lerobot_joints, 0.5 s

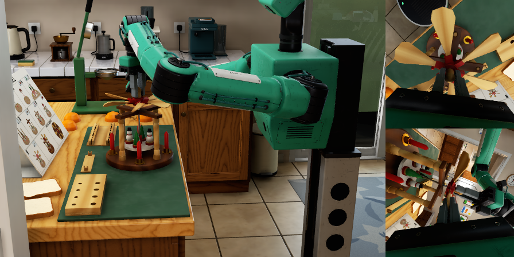R joints 60 54 -53 110 -41 49 1, 545 -106 219, -1 99 -15, -50 12 86, 2. L joints 102 18 -79 93 103 -104 -148, 546 3 236, -1 -1 -100, 72 69 -2, 20. Torso joints 646. Base. Camera 529 1628 632, -9 -95 -30, -100 10 1
{"right_j1.pos": 59.6, "right_j2.pos": 53.8, "right_j3.pos": -52.7, "right_j4.pos": 109.8, "right_j5.pos": -41.0, "right_j6.pos": 48.8, "right_j7.pos": 1.0, "right_grip.pos": 2, "left_j1.pos": 102.1, "left_j2.pos": 17.6, "left_j3.pos": -78.6, "left_j4.pos": 92.6, "left_j5.pos": 103.2, "left_j6.pos": -103.6, "left_j7.pos": -148.5, "left_grip.pos": 18, "t1.pos": 646.2, "forward.pos": 0.0, "left.pos": 0.0, "turn_left.pos": 0.0}

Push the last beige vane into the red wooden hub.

{"right_j1.pos": 60.0, "right_j2.pos": 53.4, "right_j3.pos": -53.1, "right_j4.pos": 109.7, "right_j5.pos": -41.3, "right_j6.pos": 48.7, "right_j7.pos": 1.8, "right_grip.pos": 0, "left_j1.pos": 102.1, "left_j2.pos": 17.6, "left_j3.pos": -78.6, "left_j4.pos": 92.6, "left_j5.pos": 103.2, "left_j6.pos": -103.6, "left_j7.pos": -148.5, "left_grip.pos": 9, "t1.pos": 646.2, "forward.pos": 0.0, "left.pos": 0.0, "turn_left.pos": 0.0}
